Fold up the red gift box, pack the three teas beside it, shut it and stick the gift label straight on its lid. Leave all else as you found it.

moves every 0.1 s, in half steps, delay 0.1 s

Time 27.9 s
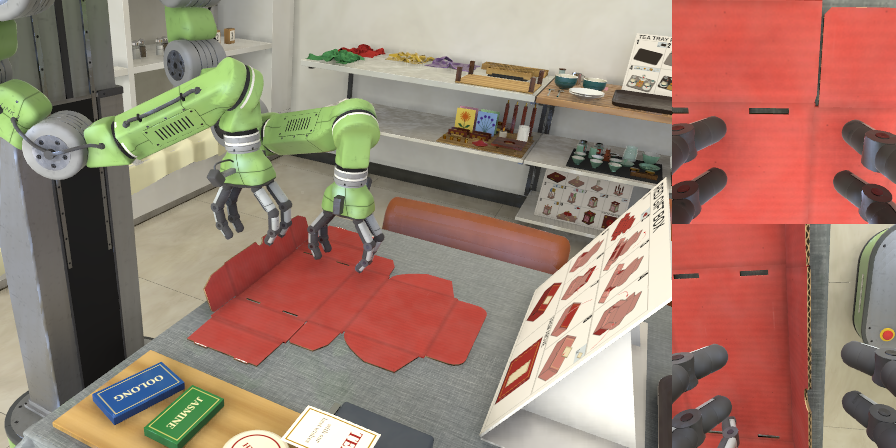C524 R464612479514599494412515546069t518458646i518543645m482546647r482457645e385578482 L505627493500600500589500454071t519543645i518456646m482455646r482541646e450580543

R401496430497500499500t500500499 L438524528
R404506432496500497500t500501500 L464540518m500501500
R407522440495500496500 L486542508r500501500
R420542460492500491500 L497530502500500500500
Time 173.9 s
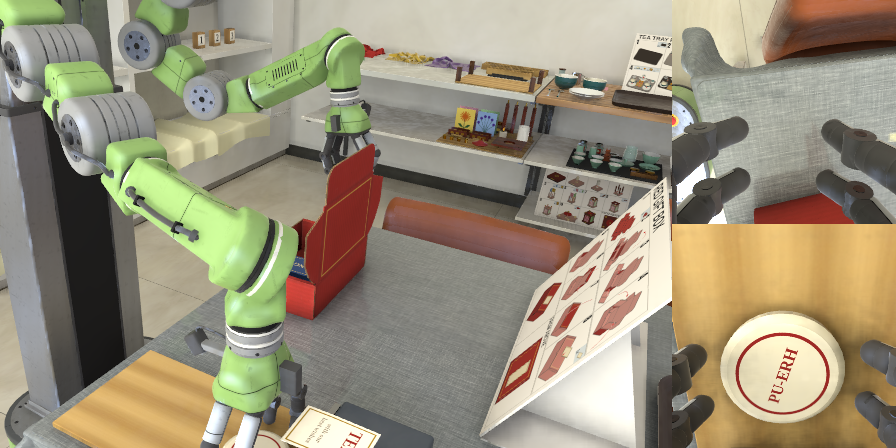C524 R480629373503600498543501590095t519445646i518555646m482555646r482445646e425555429 L510605541516598493581483444044t518530647i518470647m482470647r482530647e431573566

R498500501500500500500
hold
hold
hold
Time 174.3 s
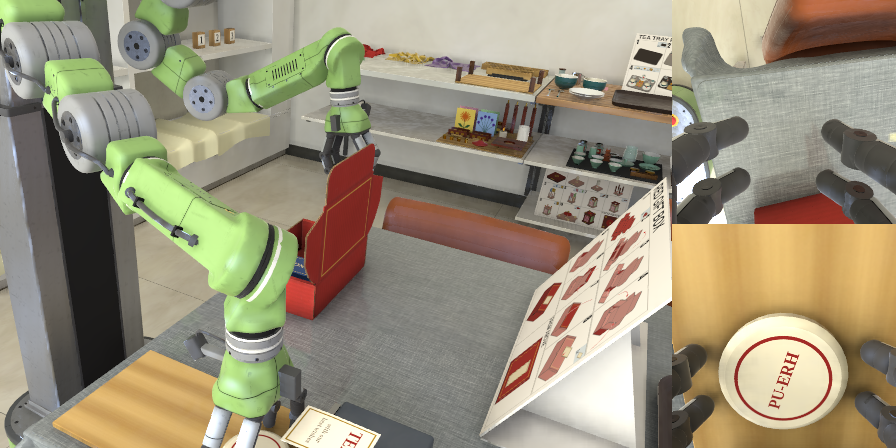C524 R480631373503600498544500590095t519445646i518555646m482555646r482445646e425554428 L510605541516598493581483444044t518530647i518470647m482470647r482530647e431573566

hold
hold
R495496503
hold
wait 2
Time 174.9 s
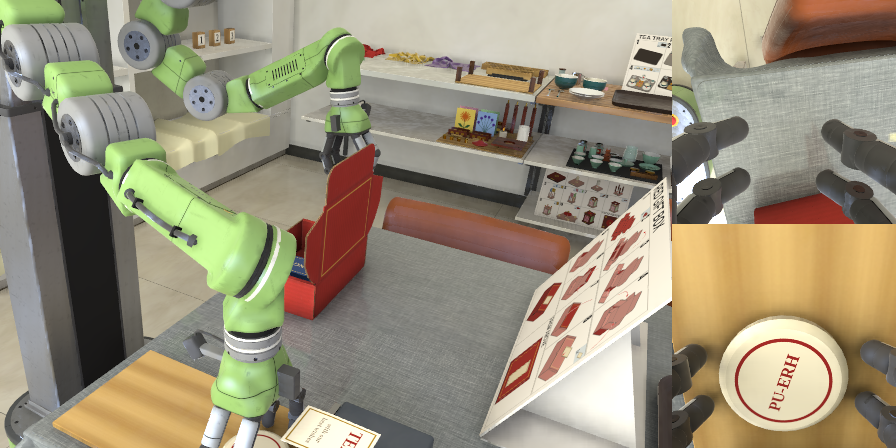C524 R480631373503600498544500590095t519445646i518555646m482555646r482445646e425555429 L510605541516598493581483444044t518530647i518470647m482470647r482530647e431573566

hold
Rt500506500i500496500m500497500r500504500
Rt500509500i500494500m500494500r500506500
Rt500507500
Rt500502500i500494500m500494500r500506500
Rt500499500i500494500m500494500r500506500
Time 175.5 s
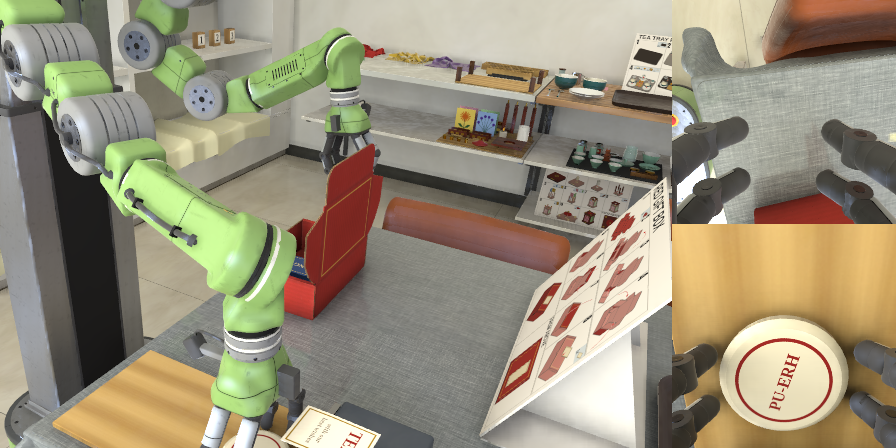C524 R480631373503600498544500590083t519452646i518551646m482551646r482449646e425555429 L510605541516598493581483444044t518530647i518470647m482470647r482530647e431573566

Rt500499500i500494500m500494500r500506500
Rt500501500i500494500m500494500r500506500
Rt500503500i500494500m500495500r500506500
Rt500504500i500494500m500495500r500505500
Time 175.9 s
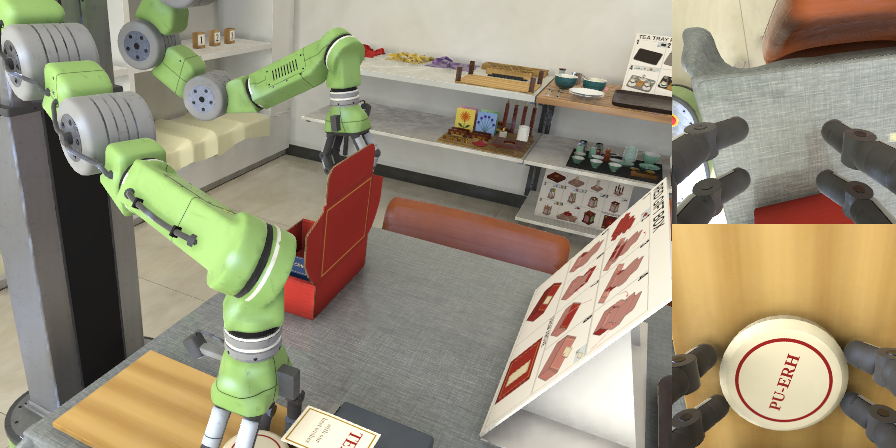C524 R480631373503600498544500590077t519452646i518545646m482544646r482456646e425555429 L510605541516598493581483444044t518530647i518470647m482470647r482530647e431573566

Rt500504500i500500501m500499500r500500501
Rt500504500i500501500
Ri500494500m500494500r500506500
Rt500510499i500482498m500483498r500518498
Rt500517498i500472495m500473495r500526495
Rt500519498i500471495m500472495r500528495
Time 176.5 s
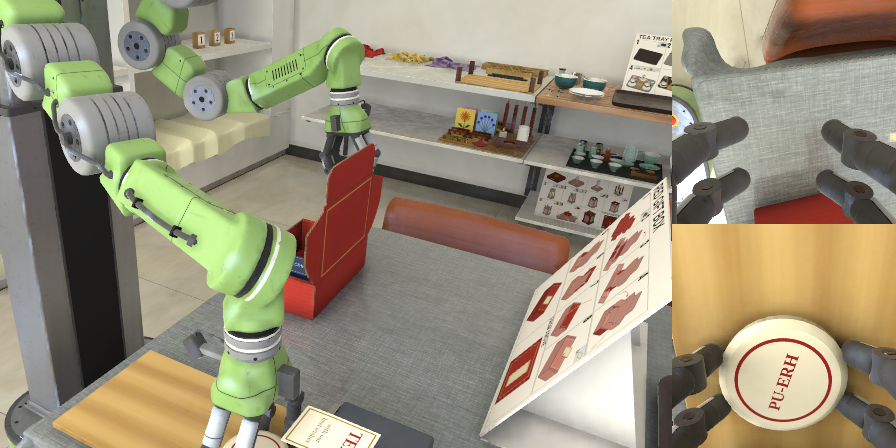C524 R480631373503600498544500590070t519456646i518542647m482541646r482457647e425555429 L510605541516598493581483444044t518530647i518470647m482470647r482530647e431573566

hold
Ri500473495m500474495r500528495
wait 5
R497494502
R494478506498500497500
R488456511496500493500
R480432521495500491500
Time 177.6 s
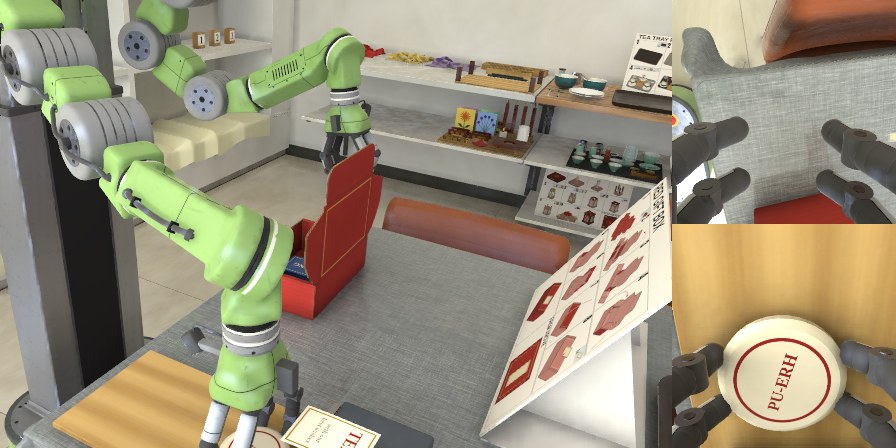C524 R479628373504600497544501590068t519457646i518541646m482540646r482457647e424556430 L510605541516598493581483444044t518530647i518470647m482470647r482530647e431573566

R475416533496500489500
R472422560496500489500
R472442589498500492500
R472466610498500497500
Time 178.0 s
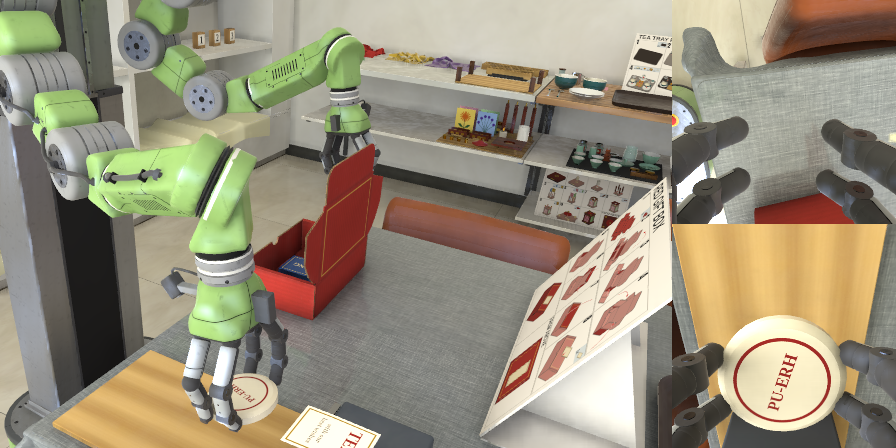C524 R474613382513599493544501590068t519457646i518541646m482540646r482457647e415568438 L510605541516598493581483444044t518530647i518470647m482470647r482530647e432573566

R474482618
R476492621502500499500
R478492620
R476492621
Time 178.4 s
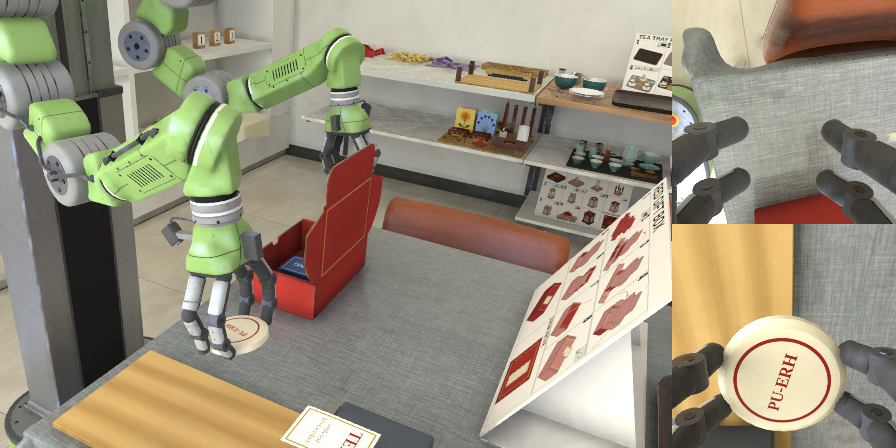C524 R469609406515598492544501590068t519457646i518541646m482540646r482457647e406577454 L510605541516598493581483444044t518530647i518470647m482470647r482530647e432573566

R481494621
R496498619
R516500617e481500548 Le502502499
R535504616
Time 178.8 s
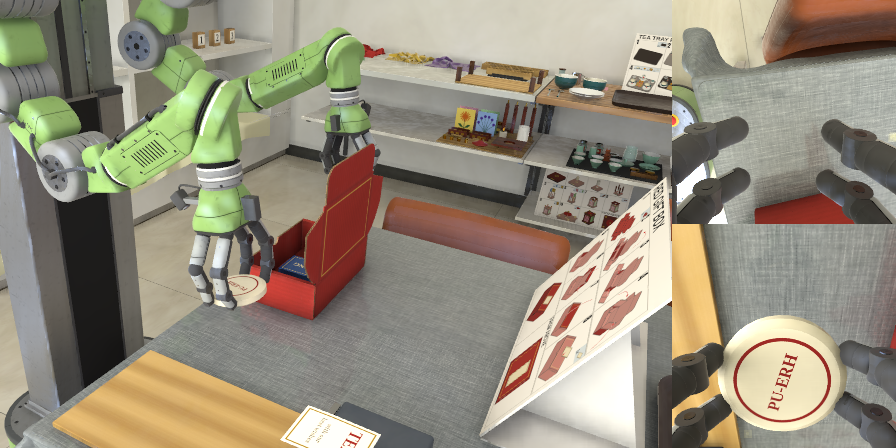C524 R467608430515599492544501590068t519457646i518541646m482540646r482457647e398581467 L510605541516598493581483444044t518530647i518470647m482470647r482530647e432573566

R548508610
R552510609504500503500
R554506608505498504500
R552504604503498505500
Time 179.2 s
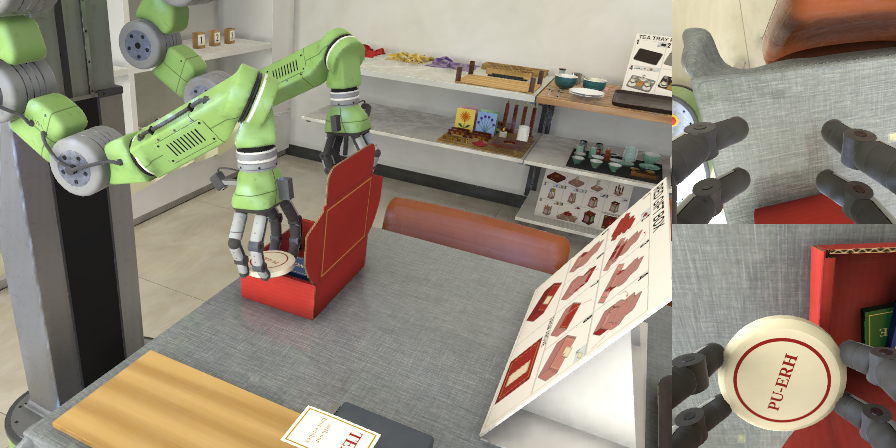C524 R477610453513599493544501590068t519457646i518541646m482540646r482457647e400581474 L510605541516598493581483444044t518530647i518470647m482470647r482530647e432573566

R549502599503500505500
R543504588505500504500
R537502578
R531500563504500503500
